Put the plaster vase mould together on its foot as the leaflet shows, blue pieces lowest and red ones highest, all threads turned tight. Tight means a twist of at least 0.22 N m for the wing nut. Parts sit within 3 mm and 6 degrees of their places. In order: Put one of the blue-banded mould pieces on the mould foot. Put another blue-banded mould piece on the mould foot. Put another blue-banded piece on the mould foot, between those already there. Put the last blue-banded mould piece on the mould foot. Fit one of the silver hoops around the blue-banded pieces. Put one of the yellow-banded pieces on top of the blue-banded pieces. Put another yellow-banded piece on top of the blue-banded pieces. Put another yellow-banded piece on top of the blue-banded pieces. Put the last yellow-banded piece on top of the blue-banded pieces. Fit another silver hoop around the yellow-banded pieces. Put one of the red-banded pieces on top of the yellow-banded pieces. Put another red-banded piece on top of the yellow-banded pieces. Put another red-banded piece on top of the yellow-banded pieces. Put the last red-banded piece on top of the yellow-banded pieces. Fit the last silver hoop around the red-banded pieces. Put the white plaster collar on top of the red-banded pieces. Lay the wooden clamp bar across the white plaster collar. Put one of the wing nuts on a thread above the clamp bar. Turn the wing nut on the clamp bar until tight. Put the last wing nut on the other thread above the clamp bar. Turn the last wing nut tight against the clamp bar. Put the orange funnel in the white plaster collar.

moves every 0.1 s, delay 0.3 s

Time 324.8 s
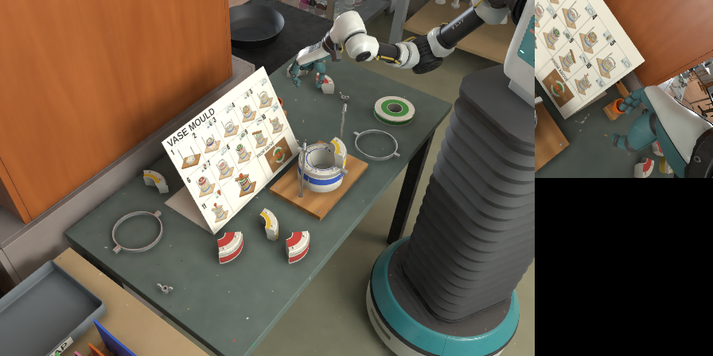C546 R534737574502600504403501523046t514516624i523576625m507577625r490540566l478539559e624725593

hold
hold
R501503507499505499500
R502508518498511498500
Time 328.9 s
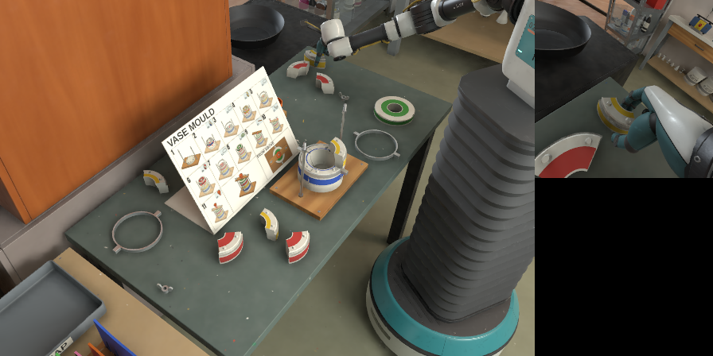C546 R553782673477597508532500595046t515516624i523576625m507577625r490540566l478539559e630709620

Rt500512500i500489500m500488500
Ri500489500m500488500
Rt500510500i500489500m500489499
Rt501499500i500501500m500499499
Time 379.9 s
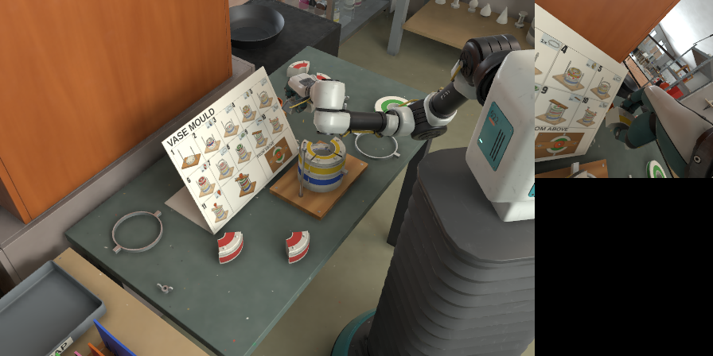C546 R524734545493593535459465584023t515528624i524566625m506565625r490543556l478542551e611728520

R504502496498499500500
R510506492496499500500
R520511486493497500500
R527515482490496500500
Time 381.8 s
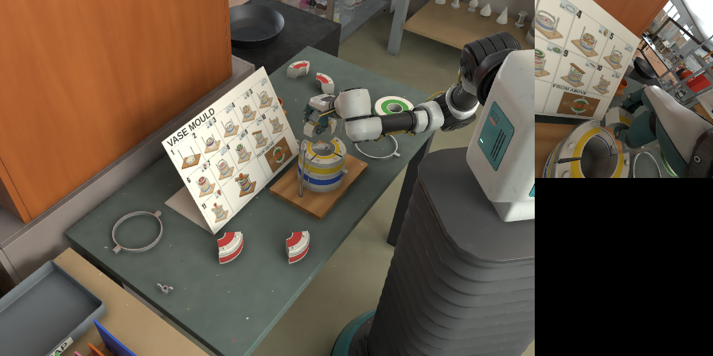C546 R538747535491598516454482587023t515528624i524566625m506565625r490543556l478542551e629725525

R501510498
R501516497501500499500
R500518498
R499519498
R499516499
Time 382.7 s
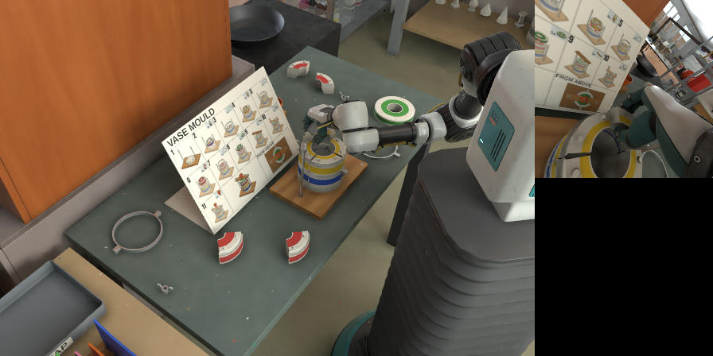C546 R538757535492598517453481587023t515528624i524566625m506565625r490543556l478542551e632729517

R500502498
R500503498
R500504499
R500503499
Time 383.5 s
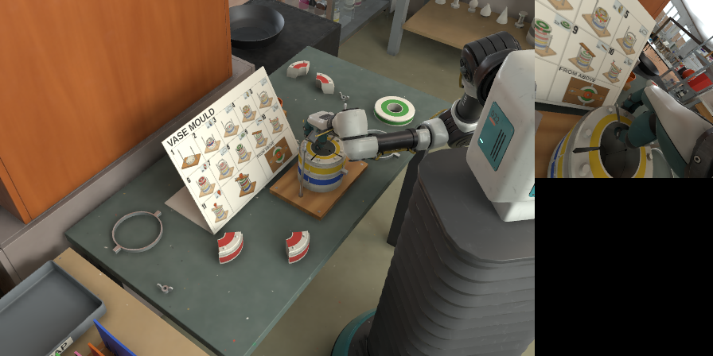C546 R538761534492598517454481587023t514528624i523566625m506565625r490543556l478542551e633730515

hold
Rt501509498i500496499m500495498
Rt500500501i500499500m500499500
Rt500498500i500502500m500502500
Rt500496500i500504500m500504500
Rt500494500i500506500m500507500r500499502l500499501
Ri500506500m500507500r500497503l501498505
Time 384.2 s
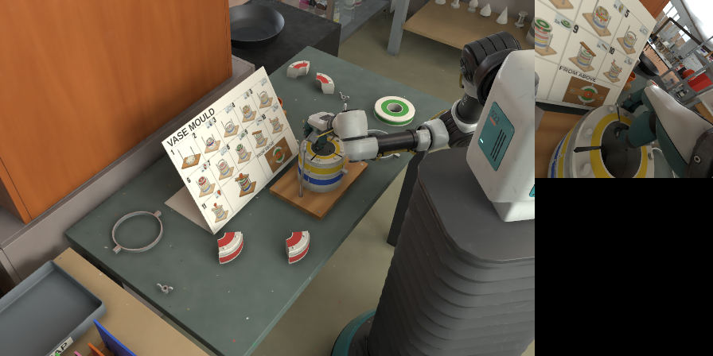C546 R538762534492598517454481587025t514527624i523567625m506567625r490543556l478542551e633730514

Rt501496500i501503500m500504500r500498506l500499504
Rm500501500r500499504l501498504
Rl500499504
Rr500500502l501499504
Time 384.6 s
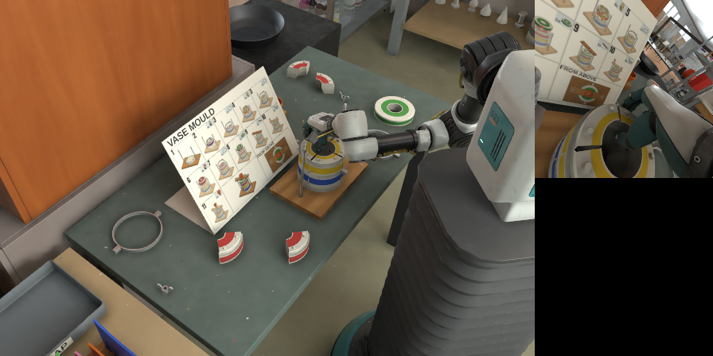C546 R538762534492598517453481587038t514521624i523573625m506574625r490540559l478540554e633730514

Rr500500502l500501503
Rr500500502l501500502
Rr500500502l500500501
R499497499r500500502
R499489499r500500502
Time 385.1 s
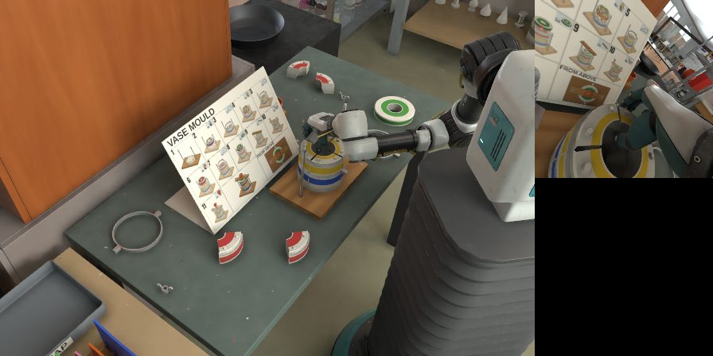C546 R538762534492598517453481587038t515520624i524573625m506574625r490541563l478539559e633730514

R499479499t500493500i500507500m500506500
R498471499t500481500i500519500m500518500
R495468499t500476500i500522500m500524500
R487472499499499499500i500517500
R476476500497497498500
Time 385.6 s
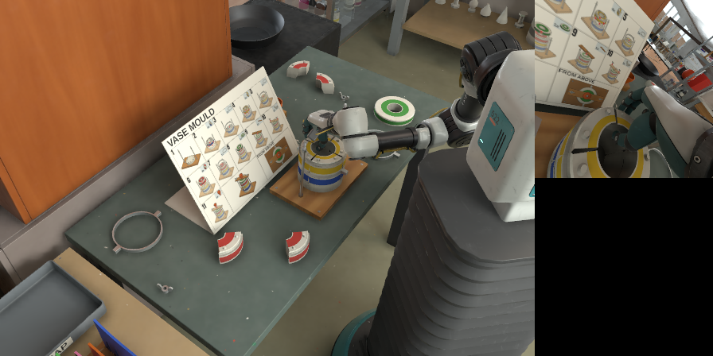C546 R538757534492598517454481587045t515517624i524577625m506577625r490540566l478539560e632729517

R461476502495496498500t500497500i500503500
R451474503495495497500
R453475503495495497500
R463480501496496498500
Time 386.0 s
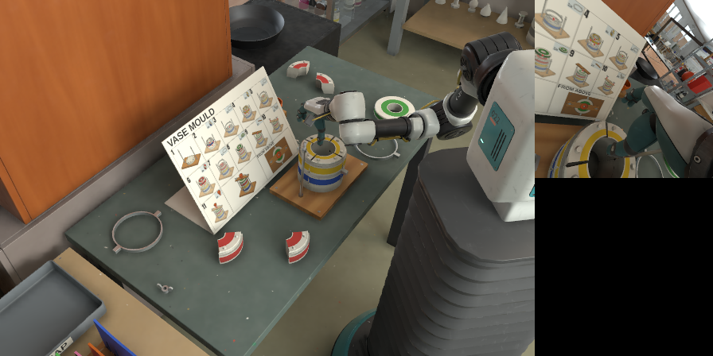C546 R532747534493599514451484586088t515496624i524598625m506598625r490540566l478539560e620727522

R480488500498498499500
hold
hold
hold
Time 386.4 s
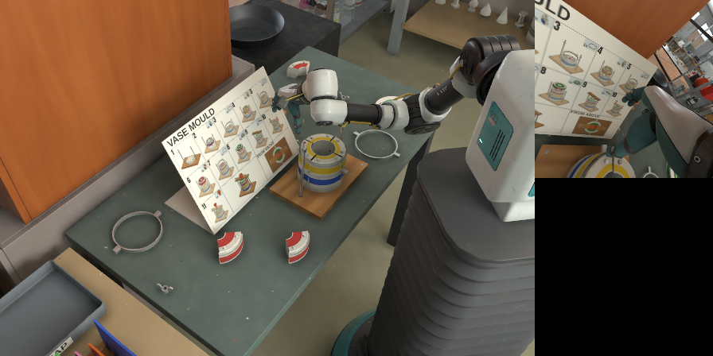C546 R515738536496600507446492584088t515495624i524598625m506599625r490540566l478539560e603725522

hold
hold
B500501501
B503508510
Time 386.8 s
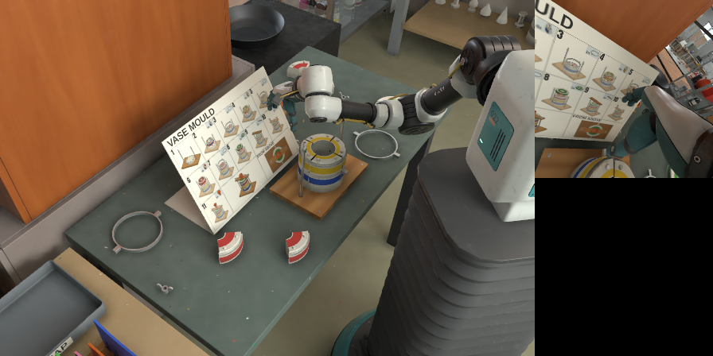C546 R515738535496600507445492583088t515495624i524598625m506599625r490540566l478539560e603725522

B509521527
B514535545
B518545558
B519549563
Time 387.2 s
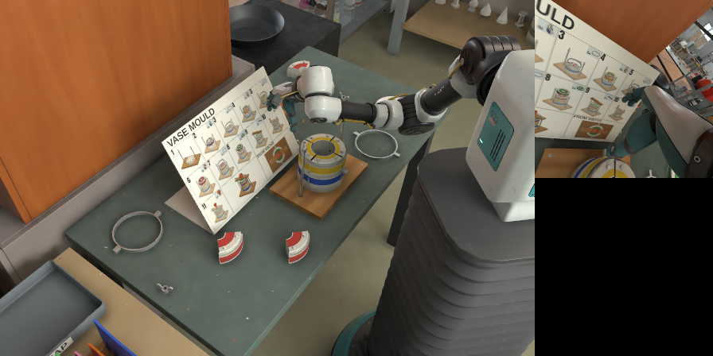C546 R513738532496600507444492582088t515495624i524598625m506599625r490540566l478539560e599726517

B518547560
B515539549
B510526533
B505510515
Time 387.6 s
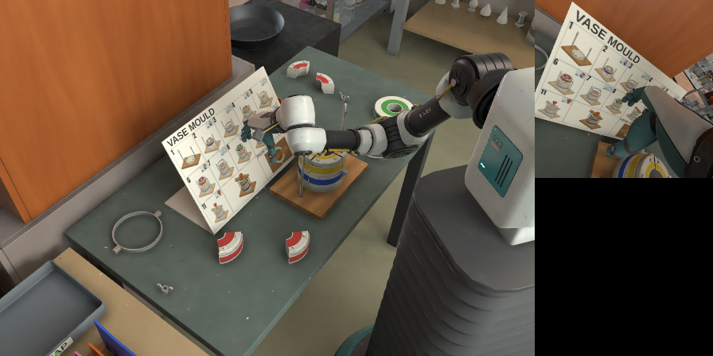C546 R493738490495600506431492572088t515495624i524598625m506599625r490540566l478539560e581726490

B505497508
B513490512
B524486522
B534483530
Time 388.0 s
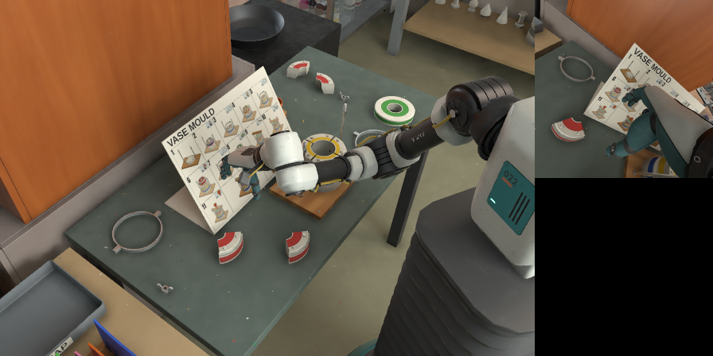C546 R488737469494600506425491566088t515495624i524598625m506599625r490540566l478539560e576725482

B541481536
B545479540
B546478542
B544478541
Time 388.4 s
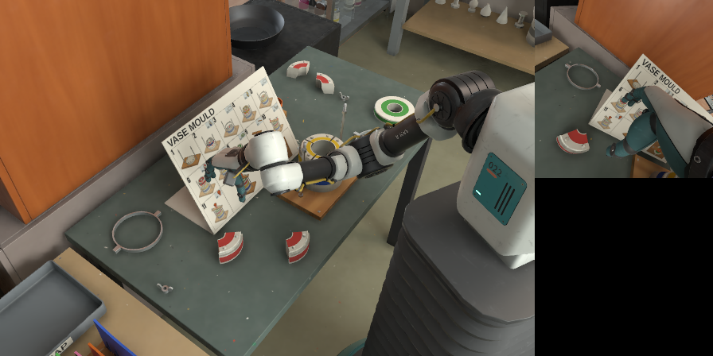C546 R471738463494600505421492561088t515495624i524598625m506599625r490540566l478539560e555726477

B542480538
B536482533
B529485527
B520490519
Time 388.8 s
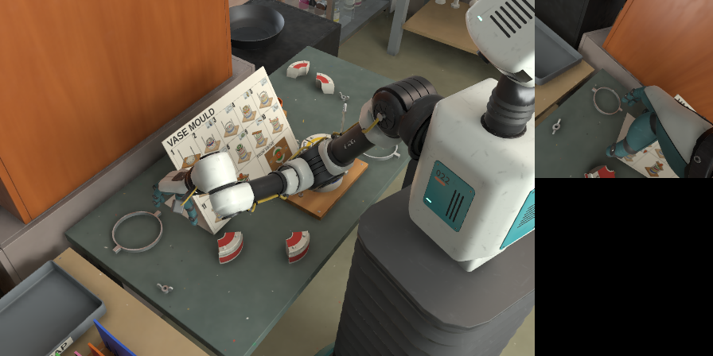C546 R444738445493600505414492551088t515495624i524598625m506599625r490540566l478539560e527725470

B510495510
hold
hold
hold
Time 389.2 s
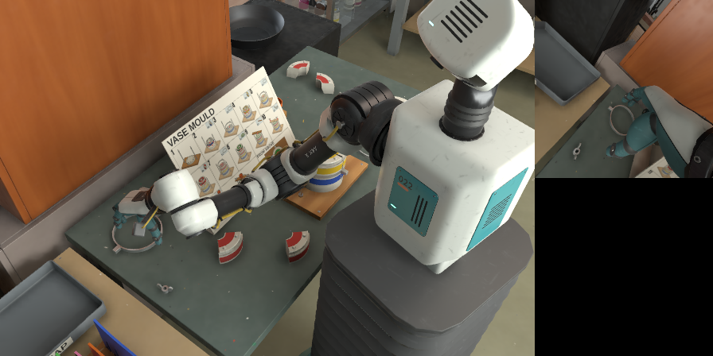C546 R429739432493600504411492545088t515495624i524598625m506599625r490540566l478539560e513726465

hold
hold
hold
hold
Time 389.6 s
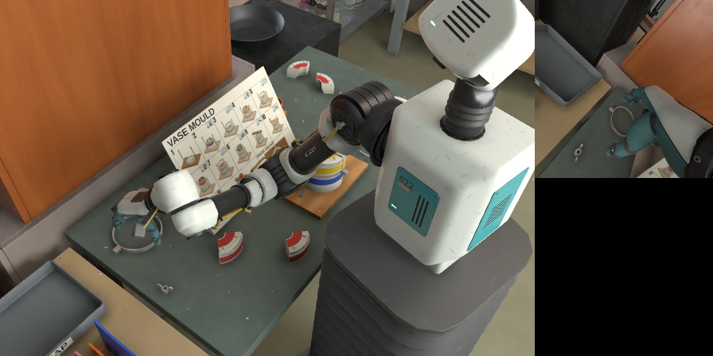C546 R430738433493600504411492545088t515495624i524598625m506599625r490540566l478539560e513725465

hold
hold
R499503505500504500500
R496509512500509499500
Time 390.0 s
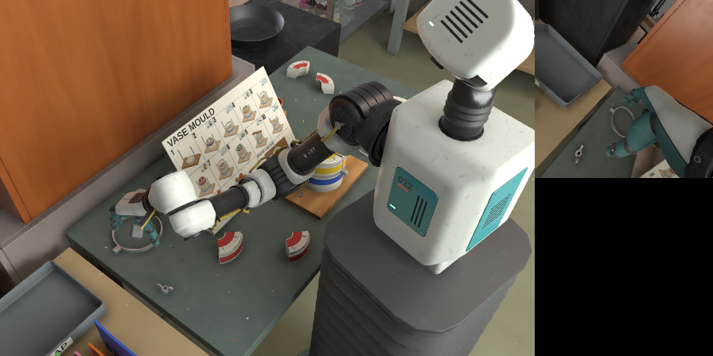C546 R429738432493600504411492545088t515495624i524598625m506599625r490540566l478539560e513725465

R491518523499516499500
R488525531499522499500
R486531539499527499500
R485532541498529499500
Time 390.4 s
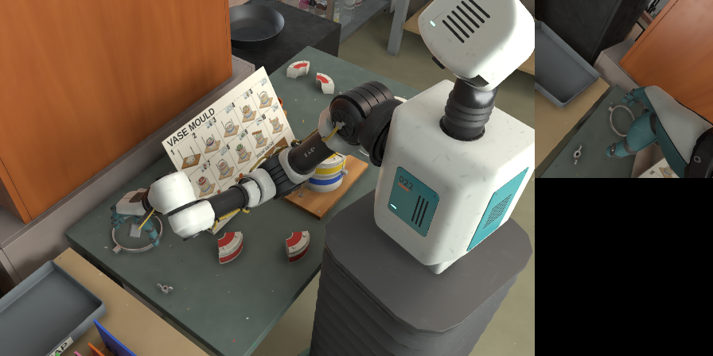C546 R428741436494600504415493552088t515495624i524598625m506599625r490540566l478539560e512724466

R484533542498530499500
R484533542498530499500
R486533541498529499500
R487530539499527500500
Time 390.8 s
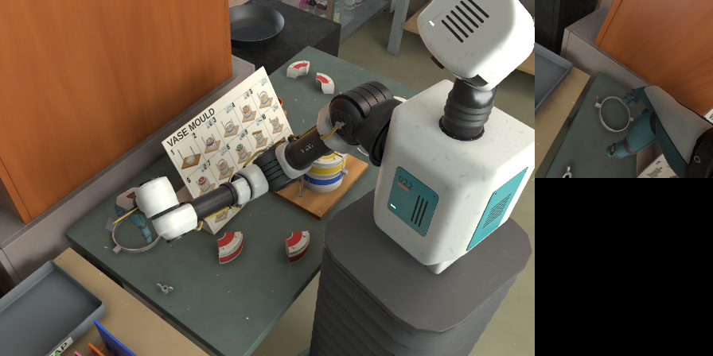C546 R422754451497600503439496579088t515495624i524598625m506599625r490540566l478539560e508722468

R489524532499523500500
R492517523499517500500
R496508512500509500500
R500502504
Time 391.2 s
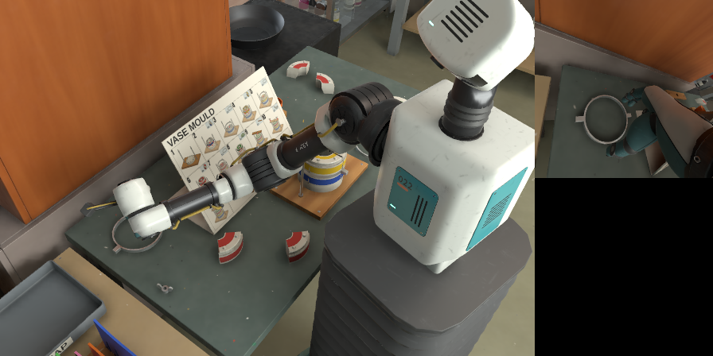C546 R416767468500600501475499597088t515495624i524598625m506599625r490540566l478539560e501719463

hold
hold
hold
hold
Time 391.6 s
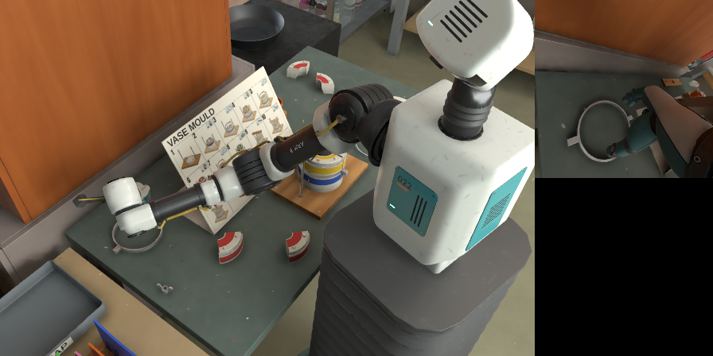C546 R414771472500600500486500599088t515495624i524598625m506599625r490540566l478539560e499718461

R500511499
R500524498499500500500
R501531498
R501528499
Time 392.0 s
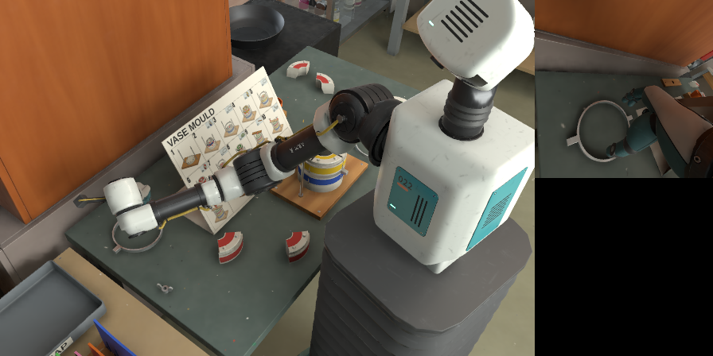C546 R414772472500600501486499599088t515495624i524598625m506599625r490540566l478539560e499718460

R501522499
R501515499t500495500i500505500m500506500
R501507499t500493499m500508500
R502502500i500506499
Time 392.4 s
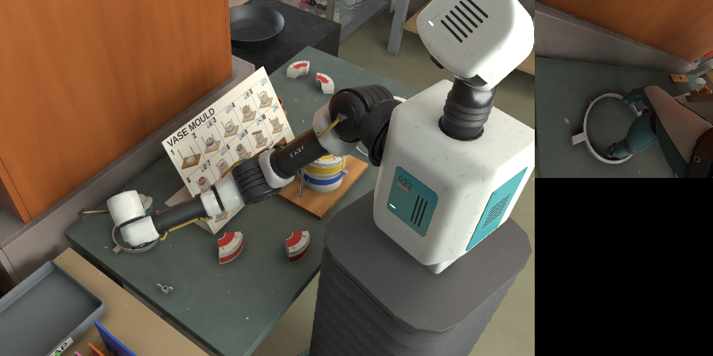C546 R414784472500600499486501599088t515495624i524598625m506599625r490540566l478539560e498719454

Rt500496499m500506500
Rt500496499
Rt500495499i500503499m500506500
Rt500494498m500507500
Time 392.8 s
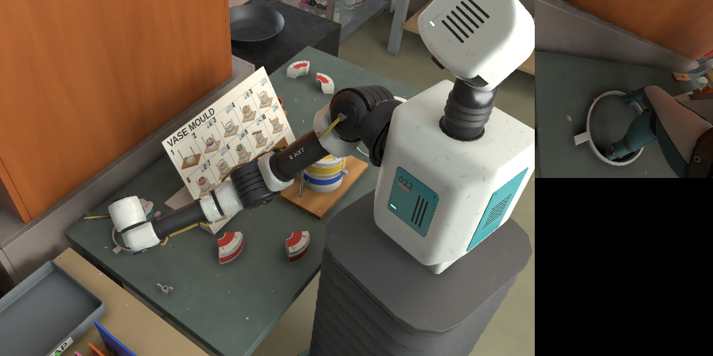C546 R414786471500600500486500599096t515491624i524604625m506603625r490540566l478539560e497719452

Rm500507499
Rt501493498i499504499m500508499
Rt501492498
Rt501491497m500509499
Ri500504498
Rt500490496i501505498m500510498
Rt500489496
Rt500488496m500511498
Ri501506498
Rt501487495m500512498
Rt501486495
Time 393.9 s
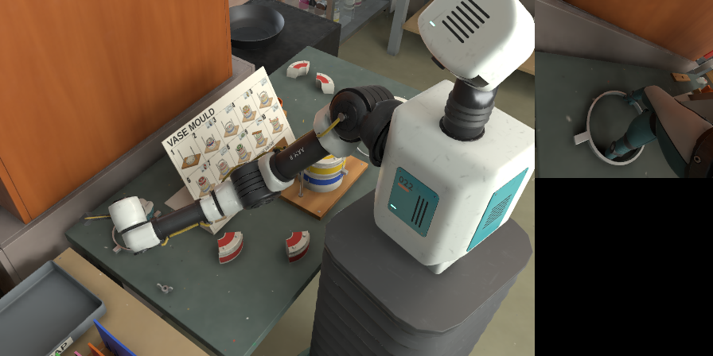C546 R414786472500600501486499599096t515492624i523604625m507604626r490540566l478539560e497720452

Rt501485494i501506498m499512497
Rt500484494m499513497
Rt500483493
Rm499513497
Rt501482492
Rt501481492i502506498m499514497
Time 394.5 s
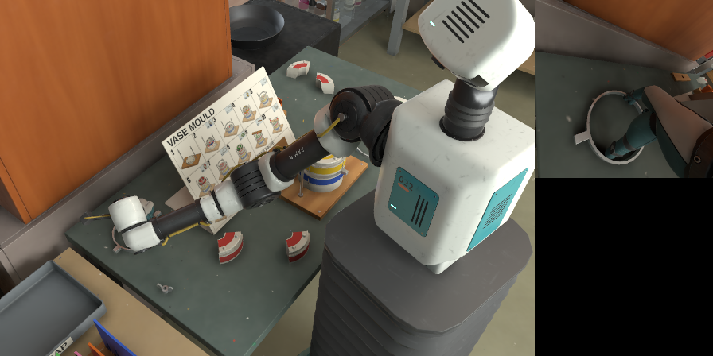C546 R414786472500600500486500599096t515492624i523605625m507604626r490540566l478539560e497719452

Rt501480491i502506497m499514496
Rt500479491i502507497m499515496
Rt500478491
Rt500478490
Rt501477490m498516496
hold
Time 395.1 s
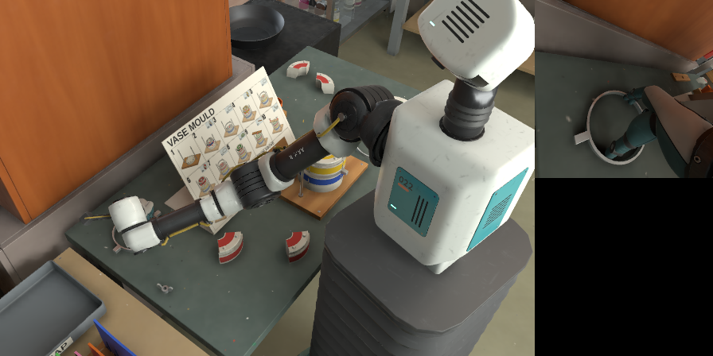C546 R414786472500600501486499599096t515492624i524605624m507604626r490540566l478539560e497720452

Rt501476489
Rm498517495
Rt501475489
hold
Rt501474488i501505497m498518495
Ri501504498m497518495
Ri501502499
Rt502474488i501502500m497519495
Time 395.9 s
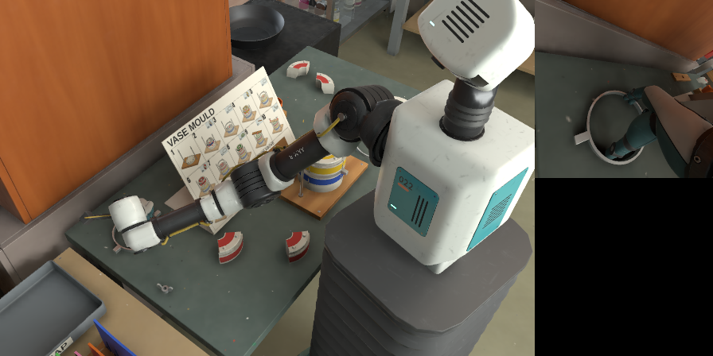C546 R414786472500600500486500599096t515492624i524605624m507604626r490540566l478539560e497720452

Ri501500501
Rt502474488i501498501m497521494
Ri501497501
Rt503474488i500496501m498522493
Rt503475488i500502500m498523493
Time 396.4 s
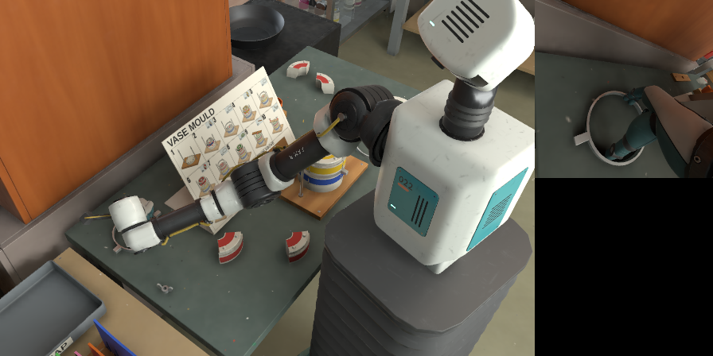C546 R414786472500600501486499599096t515491624i523604624m506603626r490540566l478539560e497720452

Ri499504499m499524493
Rm499525493
Rt503475489i500504499m499526493
Rm500526492
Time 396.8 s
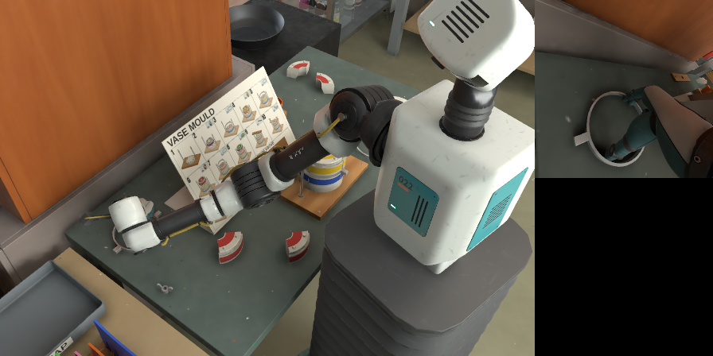C546 R414786472500600501486499599096t515490624i524603625m505603626r490540566l478539560e497720452

Rt504475489i500503499m500526492
Rm500526491
Ri500503499
Rt503474488m500527491
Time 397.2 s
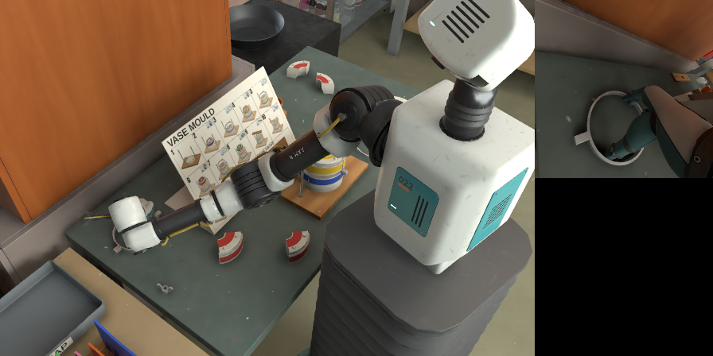C546 R414786472500600500486500599096t516491624i524604625m506604626r490540566l478539560e497720452

hold
Rm499528490
Rt502473487i500503499m499528490
Ri500503499
Rt502472487i501503499m499528490
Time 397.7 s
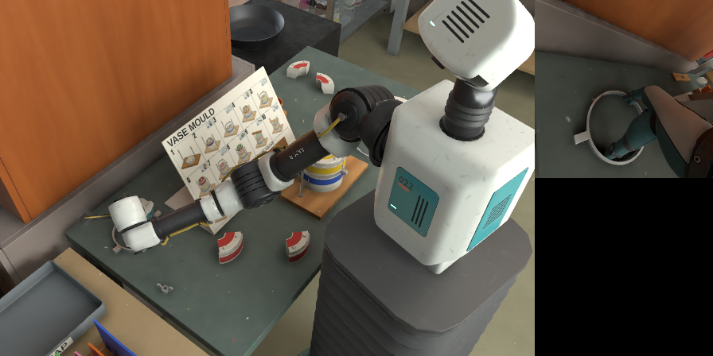C546 R414786472500600501486499599096t516492624i524605625m507604626r490540566l478539560e497720452

R501495499i501504499
R501486499t502471486m499529489
R499474497500497500500
R495465492500492500500t502471486m498529489
R492461484499486500500i500505498
R488459479499481500500
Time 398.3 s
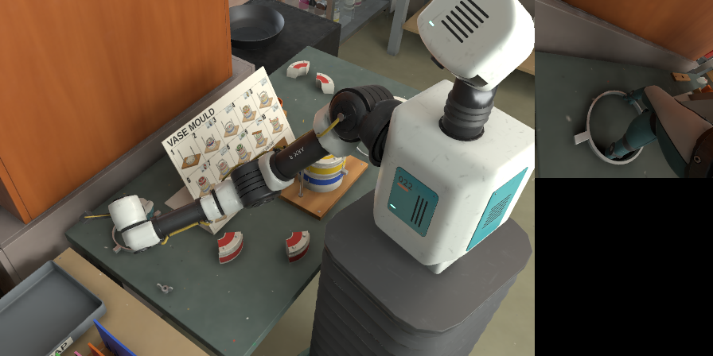C546 R414784472500600500486500599096t515492624i524605625m507605626r490540566l478539560e498720455

R486458477499478500500
R485459476499477500500t503470486m498530489
R485459475499477500500t503470485m498530488
R485459474499476500500i501506498
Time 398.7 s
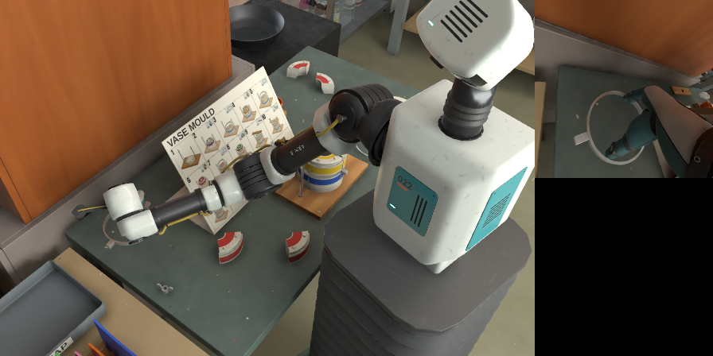C546 R410769465500600499465501594096t515492624i523605625m506605626r490540566l478539560e499718460

R484458475499476501500t503469485
R485459475499477500500t503469484m498531488
R485460475499477500500
R485460475500477500500i501506498
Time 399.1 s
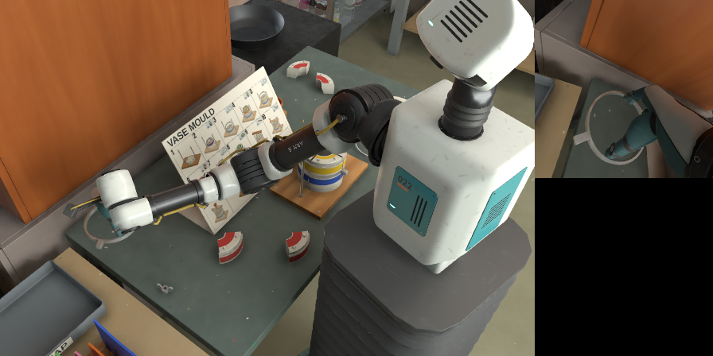C546 R404755457501600498440502580096t515492624i523605625m506605626r490540566l478539560e497716461

R485459475500476500500
R485459474499476500500m498531488
R485459475499477500500
R485459475499477500500m498532487
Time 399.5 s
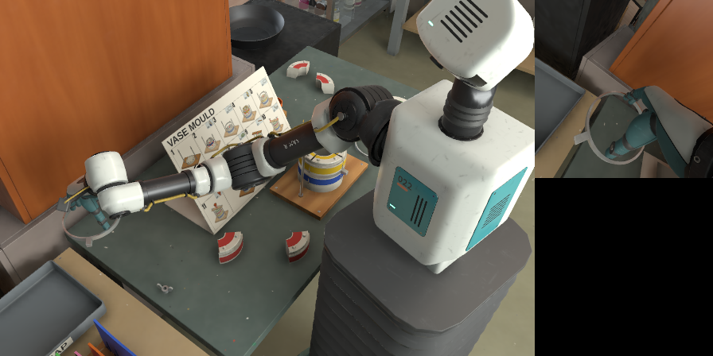C546 R398740447501600498418502557096t515492624i523605624m506605626r490540566l478539560e492712460

R485459475500477500500t503469484i502506497
R486459475500477499500
R486459474500477499500
R486459475499476500500i501507497
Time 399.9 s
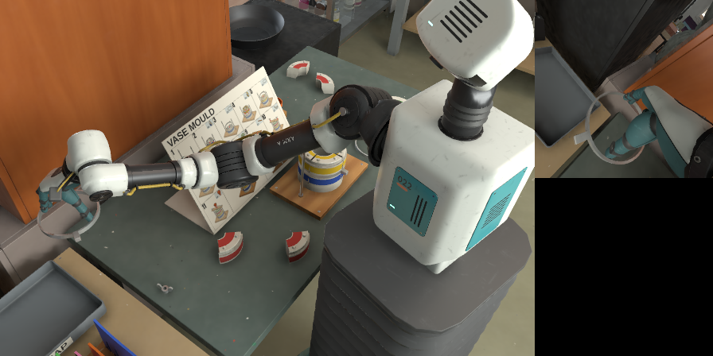C546 R390722436503600498403503523096t515492624i523605624m506605625r490540566l478539560e483705453

R487462477499478500500
R489466481500481500500
R493475486500487500500t504469484
R498486492i501507497m498532487
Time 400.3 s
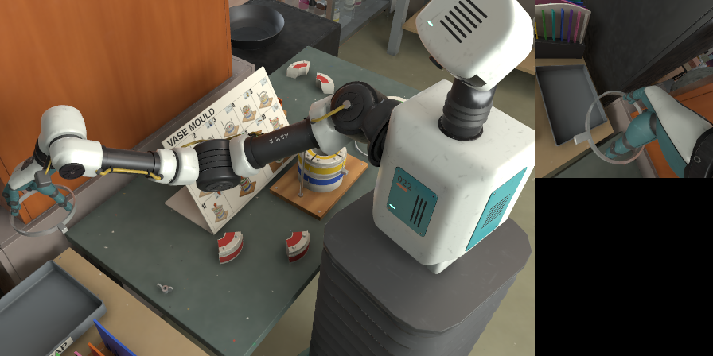C546 R384707425505600499401504491096t515493624i524605624m506606625r490540566l478539560e475694443

hold
R502497501500500501500
Ri501507497
Rm497532487
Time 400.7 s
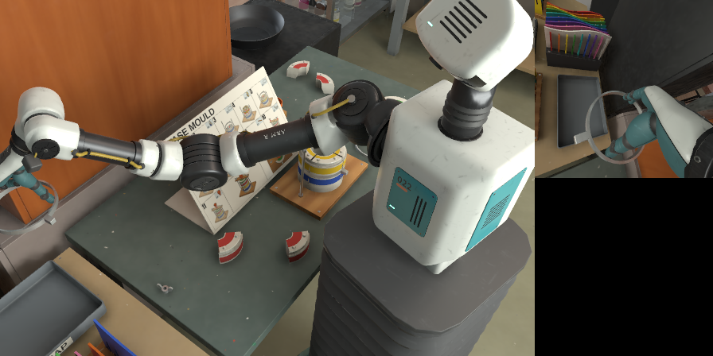C546 R381700421505600499403505476096t515493625i524605624m506606625r490540566l478539560e472688438

hold
hold
Rt504468484 B499502495
B498505487
R503497500 B497509477
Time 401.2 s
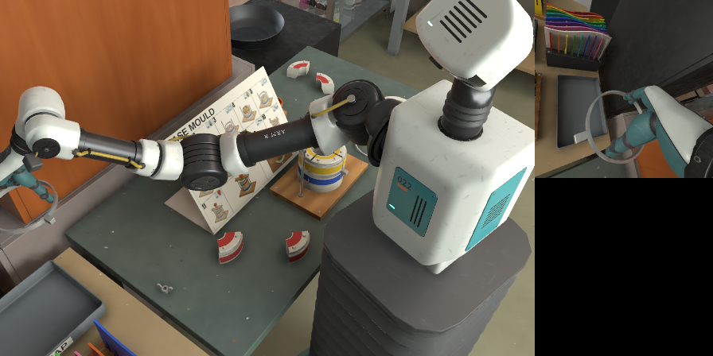C546 R381700421505600499403504476096t516494625i524606624m506606625r490540566l478539560e472688438

Rt503468485 B496513468
B495517458
Rt502468484 B494521449
Rt501468484 B493524442
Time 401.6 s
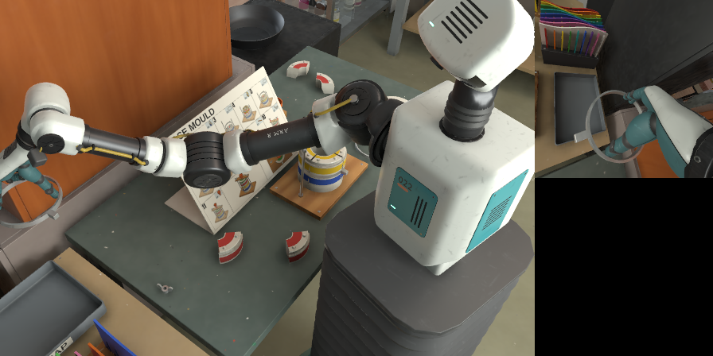C546 R384700429505600499402504480096t516494625i524607624m506607625r490540566l478539560e477688442

Rt500467484i501505498m498530487 B492527435
B492529430
Rt501467483 B491531423
Rt502466483 B491532420
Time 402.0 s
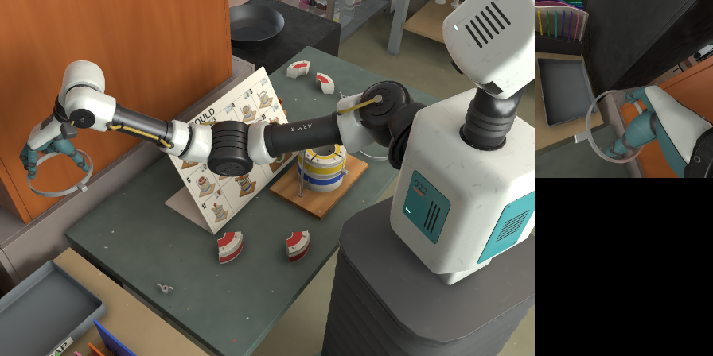C546 R398700452504600498400504496096t515494625i524606624m506607625r490540566l478539560e493688452

Rt502466483m498529488 B491534417
Rt501466482i502505498 B491535415
Ri502504498 B490535415
Rm498529488 B490534415
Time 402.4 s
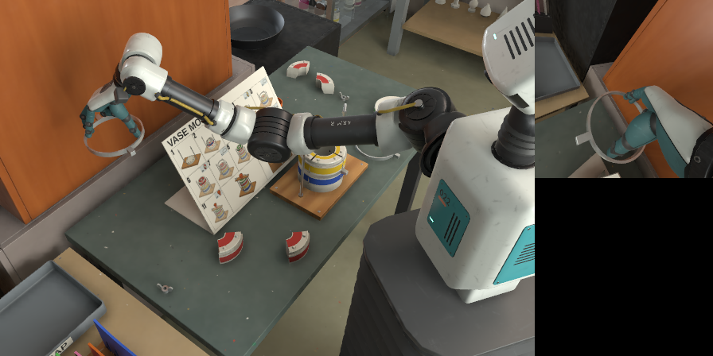C546 R424700482504600497402504518096t513494624i524607624m506607625r490540566l478539560e517688461

Rt504466483 B491534417
Rt505467483 B492533420
Rt506467484i501504499 B492531424
Rt505468484 B492528430
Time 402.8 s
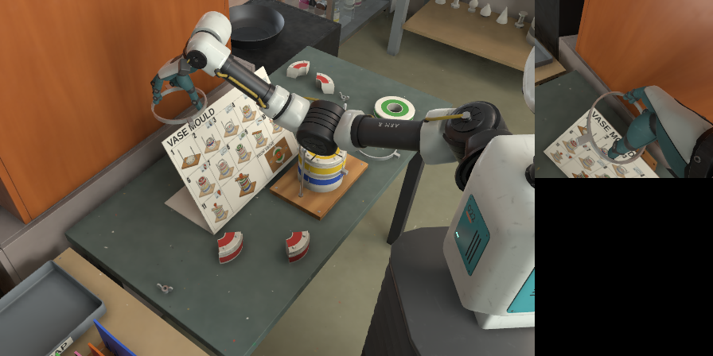C546 R459700508503600497409504541096t511493624i524606624m506607625r490540566l478539560e544688465

Rt505468484m498529489 B492526435
B493523443
Rt505468484 B494520451
Rt505468484 B495517459
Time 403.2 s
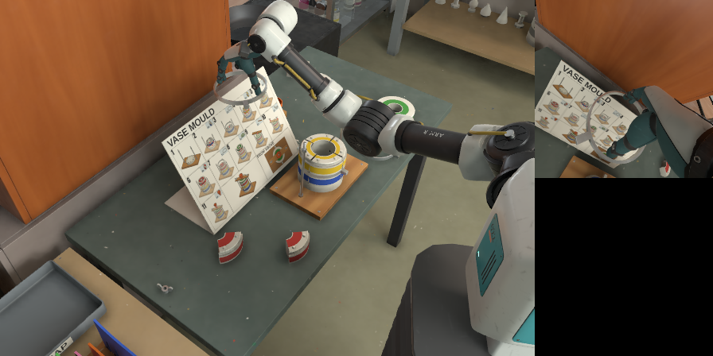C546 R495700522502600496420504560096t513493625i524606624m506607625r490540566l478539560e568688463

B496513468
Rm498529489 B497509478
Ri500504498 B498505488
Rt503468484
